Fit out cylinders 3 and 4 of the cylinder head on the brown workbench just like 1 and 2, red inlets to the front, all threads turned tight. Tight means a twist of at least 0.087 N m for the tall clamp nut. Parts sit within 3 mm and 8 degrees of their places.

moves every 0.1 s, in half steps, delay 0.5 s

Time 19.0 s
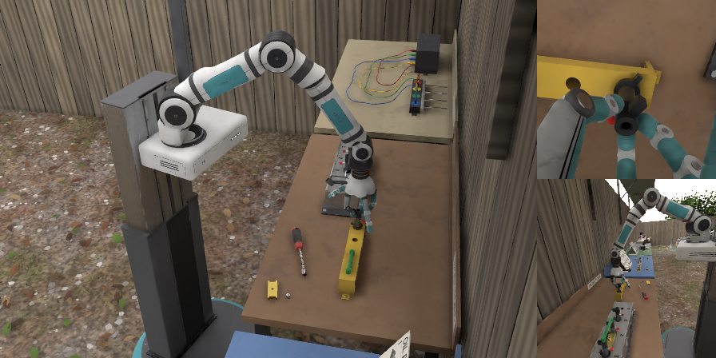C534 R561807652500600500588500548018t500483647i612464629m510514647r490513648l388464629e497663656

Rt500497500m502502500r498502500
Rt500494500m504506500r496505500
Rt500492500m505508499r495507500
Rt500493500m505507499r495507500
Rt500496500
Rt500499500
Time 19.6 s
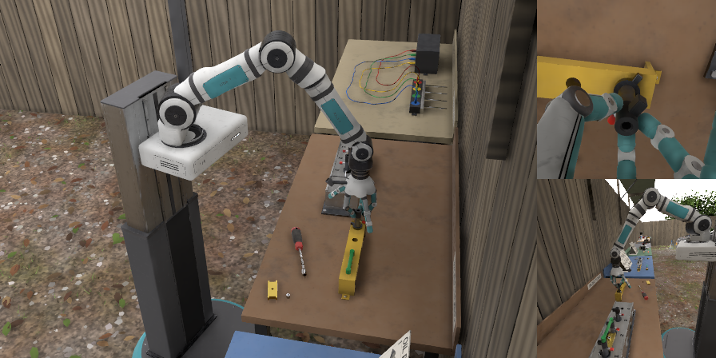C534 R561807652500600500588500548021t500480647i612464629m511514648r489515647l388464629e497663656

Rm500501500
hold
hold
Rt500504500m498497500r502497500
Rt500506500m497495500r503496500
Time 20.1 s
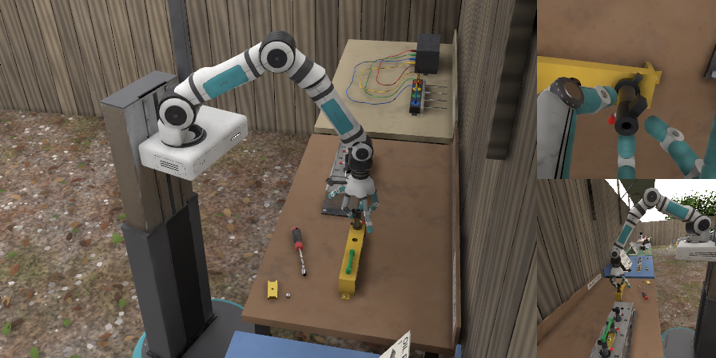C534 R561807652500600500588500548040t500472647i612464629m516522647r484522647l388464629e497663656

Rr503496500
Rt500506500m497495500r503495500
Rt500506500m497495500r503495500
Rt500506500m497495500r503495500
Rt500506500m496495500r504495500
Rm496495499r504495499
Rt500501499m496495499r504495499
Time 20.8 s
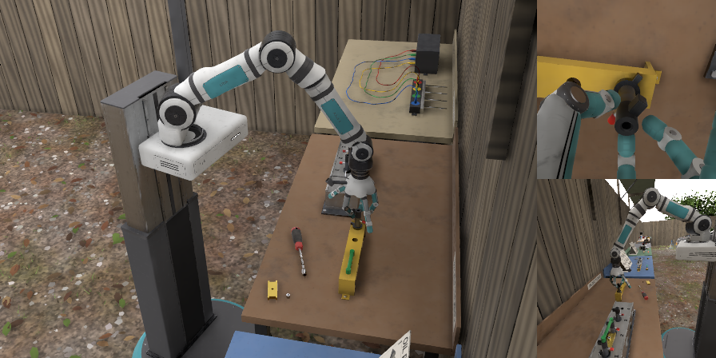C534 R561807652500600500588500548029t500478647i612464629m514518647r486519647l388464629e497663656

Rt500502499m498498499r501499499
Rt500511494i498500502m494493495r505494496l502500502
Rt500521488i495502505m490486490r510488491l505502505
Rt500528481i494502505m486480484r514482485l506502505
Rt500526482i494502505l506502505
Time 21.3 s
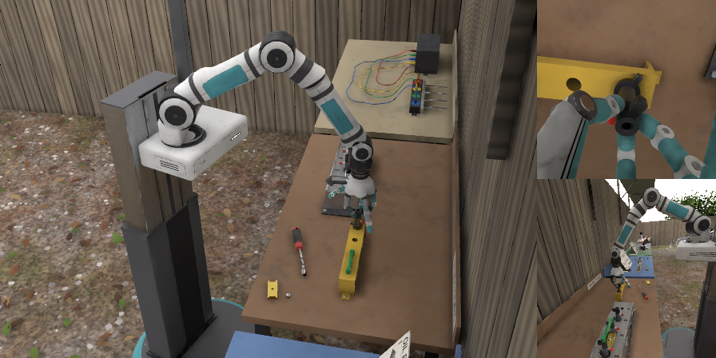C534 R561807652500600500588500548017t500482648i612464629m510513648r490513647l388464629e497663656

Ri494502505r513482486l506502505
Rt500525483i494502505l506502505
Ri494502505l506502505
Ri494502504l506502504
Ri497501502l503501502
R498486500
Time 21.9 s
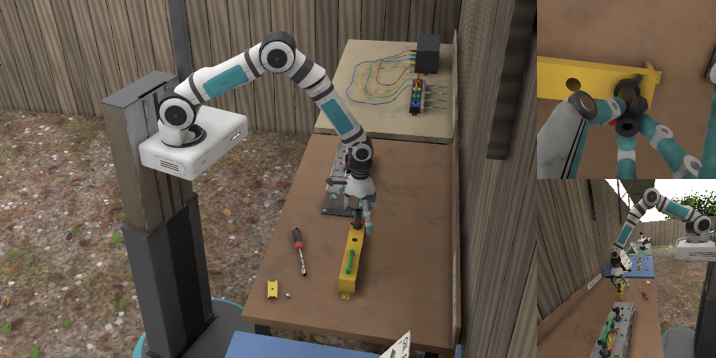C534 R561807652500600500588500548014t500485647i606466635m509513647r491512646l394466635e497664656

R498458500i498501501l503501501
R498430500
R496408499
R494396507502510500500i497501502l505502503
R495392525502534500500i496501502m487479484l506502503
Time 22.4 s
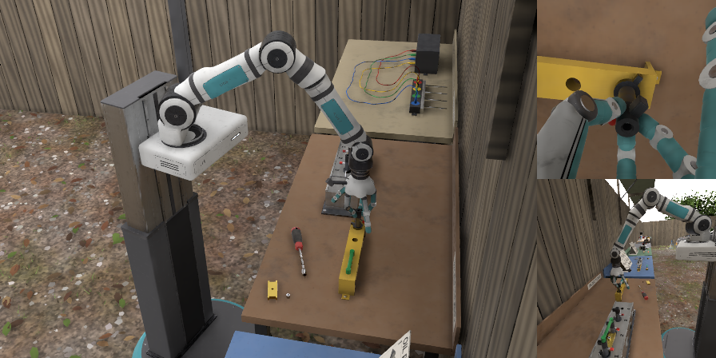C534 R561806652500600500588500548014t500485647i599468640m509513647r491512646l401468640e497663656

R493406544500556500500
R490438557500574500500
R491468565500584502500i498500501l502500501
R492484568500588502500i498501501
R491490565500588500500
